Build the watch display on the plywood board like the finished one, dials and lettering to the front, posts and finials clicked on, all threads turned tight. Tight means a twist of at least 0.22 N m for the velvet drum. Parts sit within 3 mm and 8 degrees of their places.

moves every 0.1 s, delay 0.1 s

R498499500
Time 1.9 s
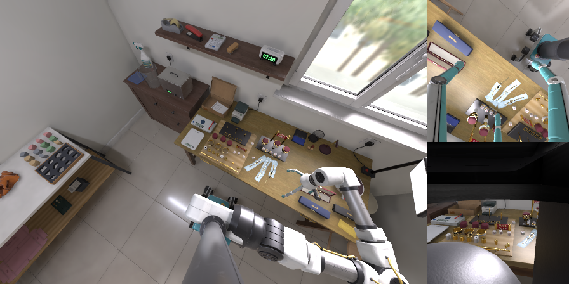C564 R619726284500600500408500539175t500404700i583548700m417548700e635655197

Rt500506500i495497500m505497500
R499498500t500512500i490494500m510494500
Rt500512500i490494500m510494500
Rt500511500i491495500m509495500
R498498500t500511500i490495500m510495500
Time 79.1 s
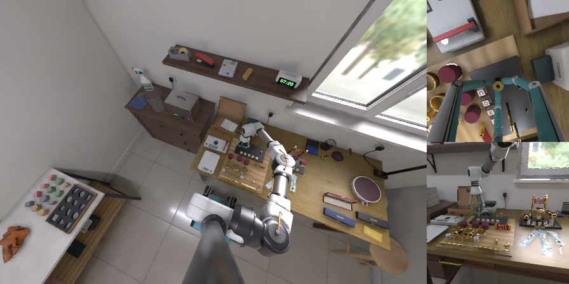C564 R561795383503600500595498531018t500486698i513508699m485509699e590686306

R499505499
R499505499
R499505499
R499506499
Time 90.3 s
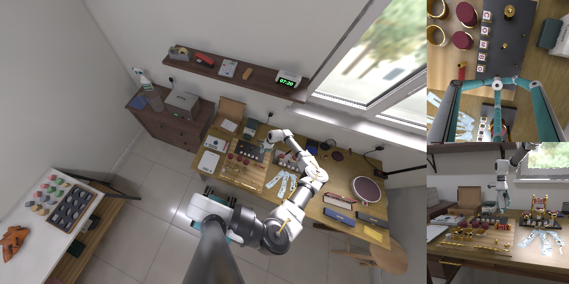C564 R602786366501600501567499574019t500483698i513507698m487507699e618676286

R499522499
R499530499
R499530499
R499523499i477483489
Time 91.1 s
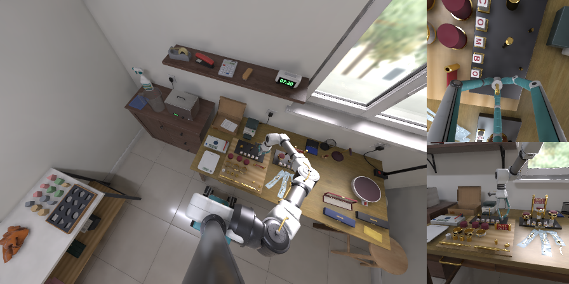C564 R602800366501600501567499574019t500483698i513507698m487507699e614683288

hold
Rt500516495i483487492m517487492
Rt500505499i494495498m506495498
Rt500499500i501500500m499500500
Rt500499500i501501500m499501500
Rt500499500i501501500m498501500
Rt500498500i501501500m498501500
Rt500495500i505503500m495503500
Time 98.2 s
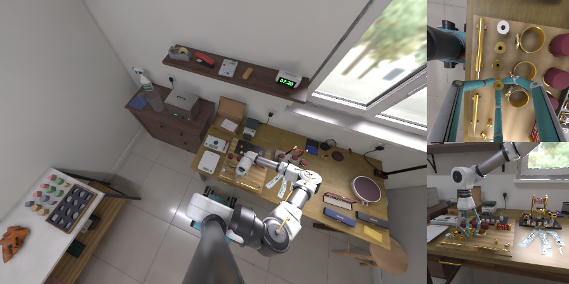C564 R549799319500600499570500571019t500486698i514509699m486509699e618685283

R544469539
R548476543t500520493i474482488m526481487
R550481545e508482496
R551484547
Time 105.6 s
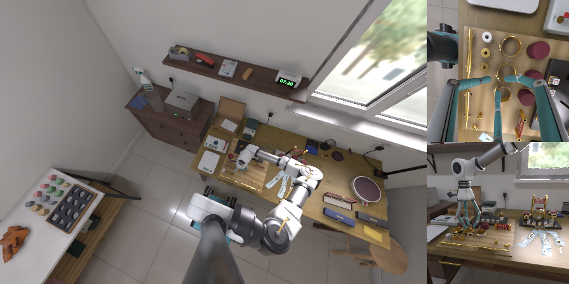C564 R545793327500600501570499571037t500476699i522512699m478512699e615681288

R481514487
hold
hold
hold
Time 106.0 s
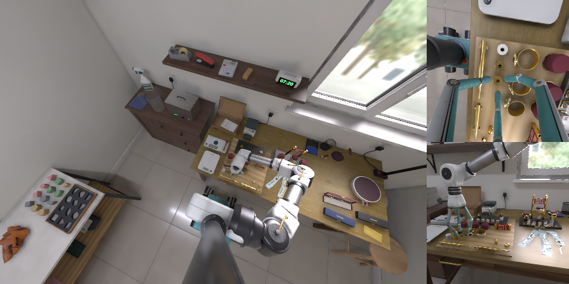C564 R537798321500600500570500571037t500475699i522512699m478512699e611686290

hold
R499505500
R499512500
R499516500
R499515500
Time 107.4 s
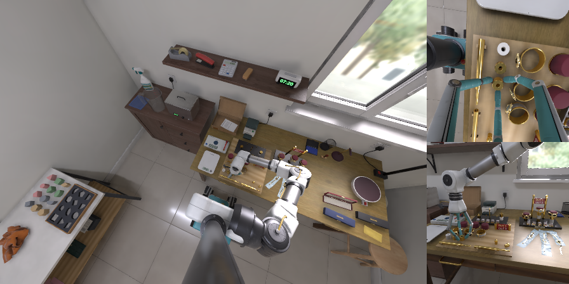C564 R537804321500600500570500571029t500479699i518510699m482511699e609690290

Rt500504500i496498500m504498500
Rt500504500i496498500m504498500
Rt500504500i496498500m500499500
Rt500507498i491495497m509494497
Rt500515495i481489492m520488492
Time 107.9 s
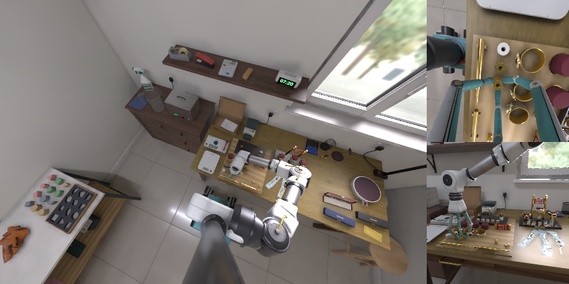C564 R537804321500600500570500571023t500483700i515509700m484509700e609690290

Rt500521491i473483487m529484487
hold
hold
Rt500519493m526483488
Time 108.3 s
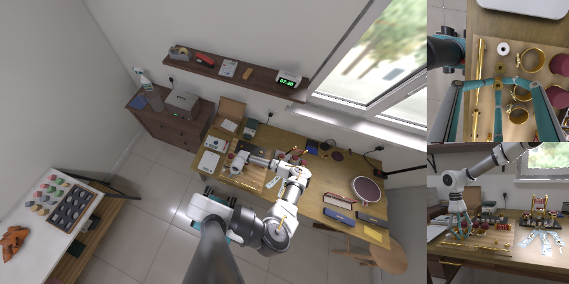C564 R537804321500600500570500571019t500485698i513509699m487509699e609690290

hold
hold
R501491502
R503481505e506486502
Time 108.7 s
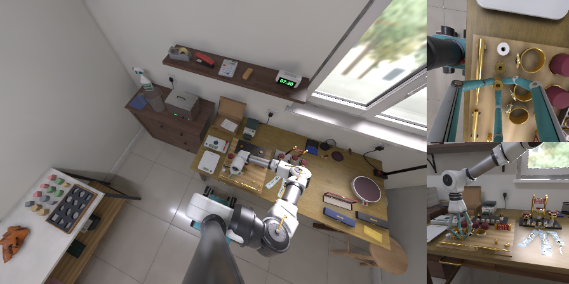C564 R537804321500600500570500571019t500485698i513509699m487509699e609690290

R509466513
R516455520
R524451530
R531454538
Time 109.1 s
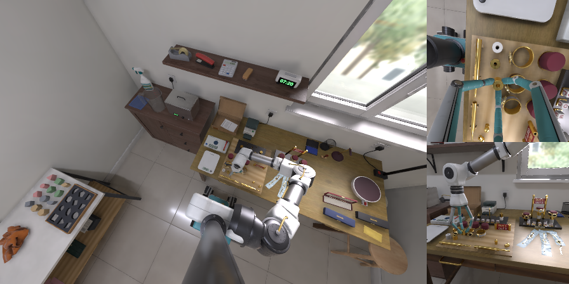C564 R540795325500600501570500571019t500485698i513509699m487509699e612683290

R536464545
R540474550
R542481553
R543484554500500499500
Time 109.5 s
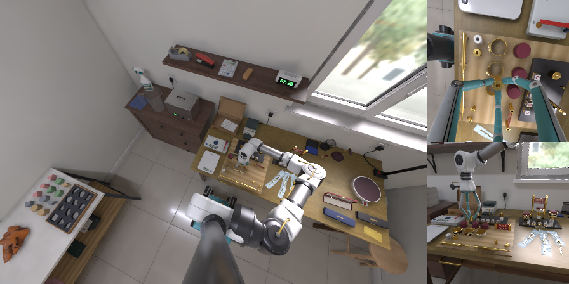C564 R552782339500600500570500571019t500485698i513509699m487509699e617674289

R543485554m525482487
R543485553
R543484553
R542486551501500499500
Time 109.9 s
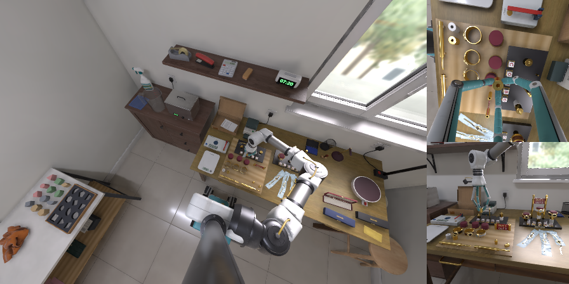C564 R565778355500600500570500571019t500485698i513509699m487509699e616671291

R535494542
R524503530
R513506516i475483488
hold
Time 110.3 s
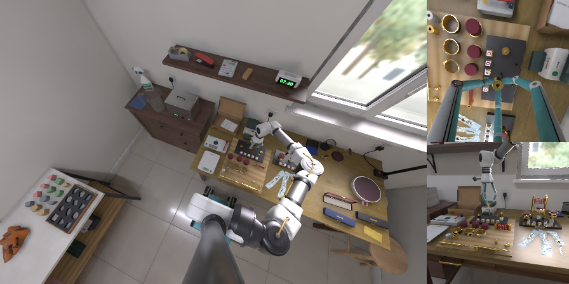C564 R580775372501600500570500571019t500485698i513509699m486508699e612671295

R501500502
hold
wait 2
R499499499
R499501499501500500500
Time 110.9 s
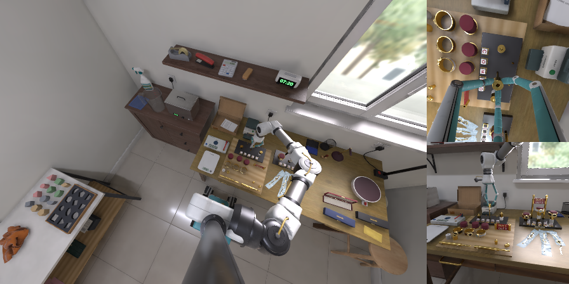C564 R581776374501600500570499571019t500484698i513508699m487508699e611672296

R499503499
R499504499
R499503499
R499503500
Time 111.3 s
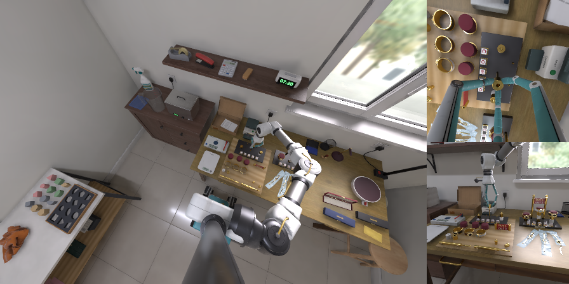C564 R581778374501600501570498571019t500484698i513508699m487508699e611673295

R499503500t500519494i475482488m525483488
R499503499
R499503499
R499504499
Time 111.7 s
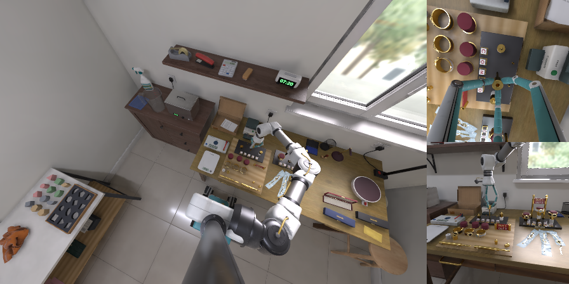C564 R582779374501600501570498571019t500484699i514507699m487508699e611674295

hold
R498502499
hold
hold
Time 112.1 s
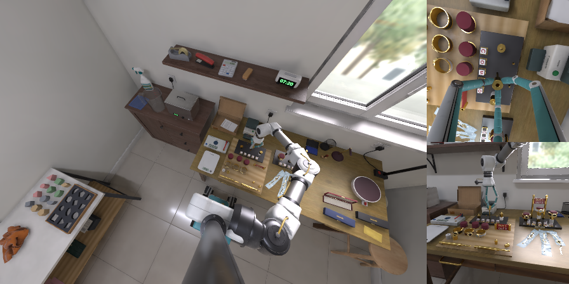C564 R582780374501600501570498571019t500484699i514507699m487508699e610674295

hold
R499510500
R499521500
R499532499
R499535500
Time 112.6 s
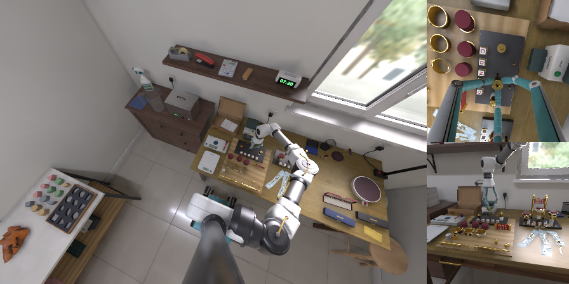C564 R582784374501600501570499571019t500484699i514507699m487508699e609676296

R499535499t500520493m524482488
R498530499
R499523499
R499515499
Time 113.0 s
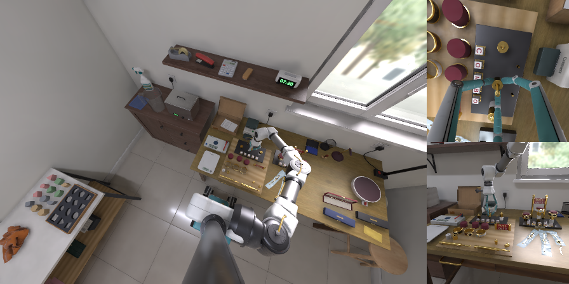C564 R582795374501600501570499571019t500484699i513507699m486507699e605683297

R499507500
hold
R499500499
hold
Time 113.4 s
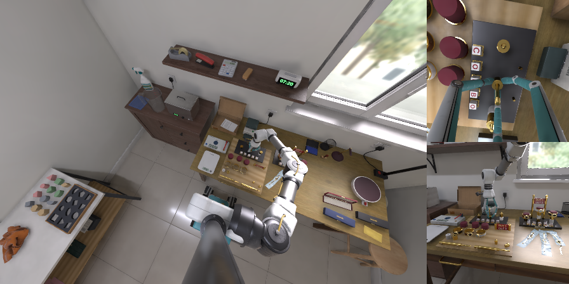C564 R582800374501600501570499571019t500484699i513507699m486507699e603686297

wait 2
Rt500510497i487491495m513491495
Rt500499500i500500501m500500501
Ri501500500m499500500
Rt500499500i501501500m499501500
Rt500499500i501501499m499501499
Rt500498500i502501500m498501500
Rt500493500i506504500m494503500
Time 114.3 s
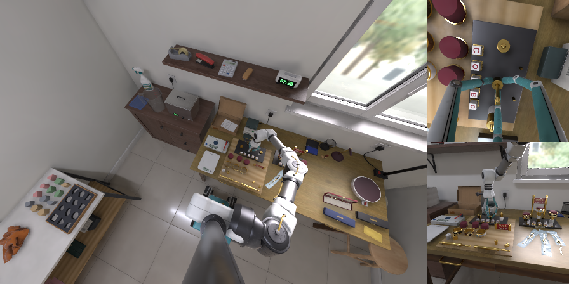C564 R582800374501600501570498571024t500481699i516509699m484509699e603686297

Rt500494500
Rt500497500m496503500
hold
hold
hold
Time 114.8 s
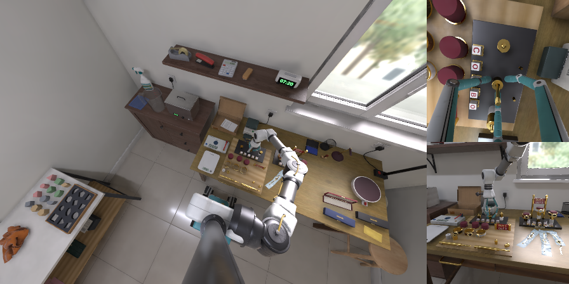C564 R582800374501600501570498571037t500475699i522513700m479512699e603686297

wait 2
R499493499
R499485499
R499472499
R498460499
R496448499
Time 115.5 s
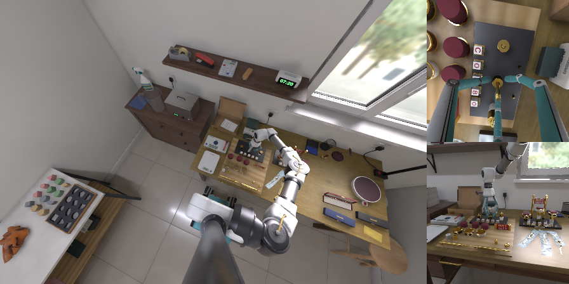C564 R582796374501600501570498571037t500475699i522513700m479512699e605683297

R493442495500499500500
R480447486500494500500e517469496
R467458476499489500500
R454475467499485500500
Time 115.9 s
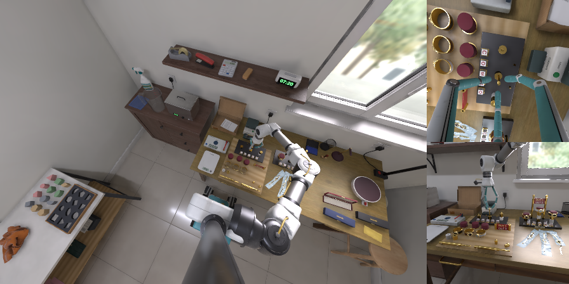C564 R579778373501600502569498573037t500475699i522513700m478513699e611673295

R448489463499483500500
R445499461499482500500
R445507460498483500500
R446514461498486500500
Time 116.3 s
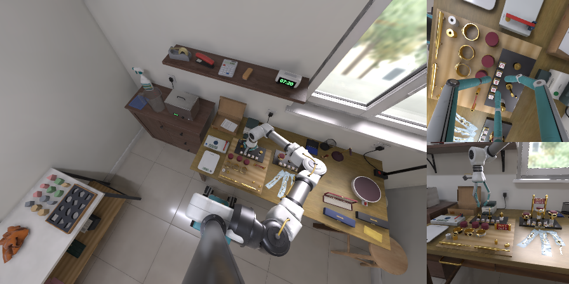C564 R563772362501600502554498584037t500475699i522513700m478513699e613669294

R447519462499489501500
R448524464499491501500
R449526464500491501500
R449528464499492500500
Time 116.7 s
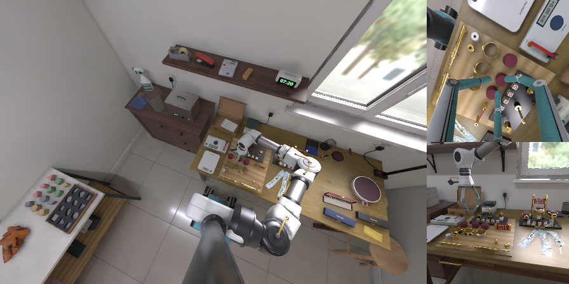C564 R546778349501600501541499591037t500475699i522513700m478513699e610672297

R450528464500492500500
R450528464500492500500
R452527466500492500500
R461527472500493500500
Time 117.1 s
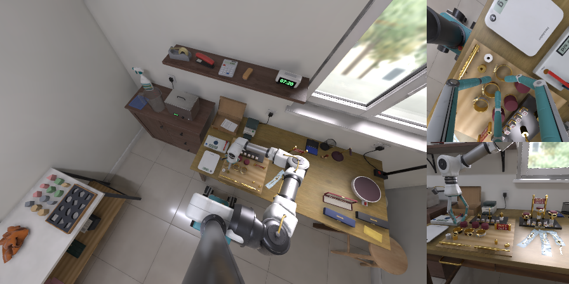C564 R529788337500600500532499595037t500475699i522513700m479513699e602680301

R472525480
R485517489
R493509494
hold
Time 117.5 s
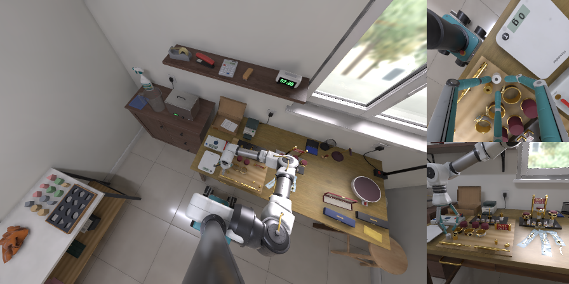C564 R519797329501600500526500597037t500475699i522513700m479513699e595687304

hold
R499499500500499500500
hold
hold
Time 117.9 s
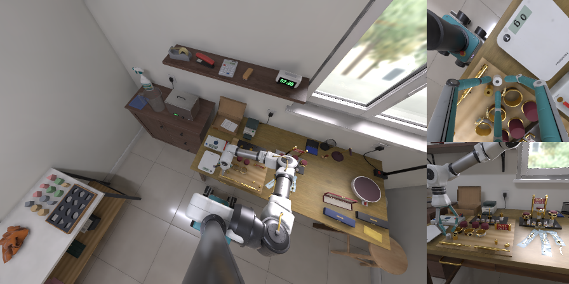C564 R518798329500600500525499597037t500475699i522513700m479513699e594687304

hold
R499505499
R500511499
R500516499
